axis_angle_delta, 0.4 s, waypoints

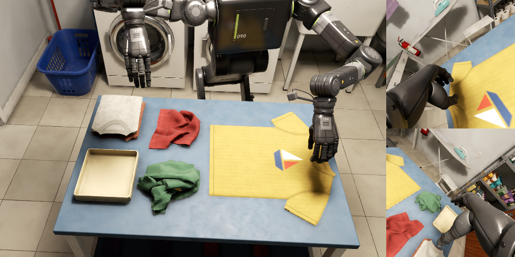R 364 -435 350, 0 0 -100, 100 0 0, 96, tips 15 -12 123, 21 106 124, 4 106 125, -13 107 122, -28 104 102. L 587 78 132, 0 0 -100, -99 14 0, 37, tips 15 -24 124, 21 -74 125, 4 -76 125, -12 -77 122, -27 -79 109. Base. Camera 1259 -447 1034, -67 13 -73, 17 99 2

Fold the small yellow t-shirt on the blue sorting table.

right position: 0.0 0.0 0.0
left position: 4.0 6.4 -6.5; rotation: -0.08 -0.09 -0.99 3.5; gripper: 4.3; thumb: 0.0 0.6 0.0; index: 0.0 -0.1 0.0; middle: 0.0 0.0 0.0; ring: 0.0 0.0 0.0; little: 0.0 -0.1 0.0
